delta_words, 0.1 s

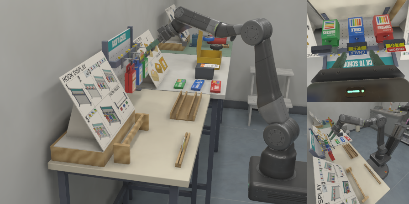R -8 406 1851, -76 63 15, -20 -1 -98, 72. Base. Camera 1508, 0 35 94, 100 -1 0

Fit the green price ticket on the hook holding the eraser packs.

R right 32 up 6 near 15 tipaway 0 B500500500
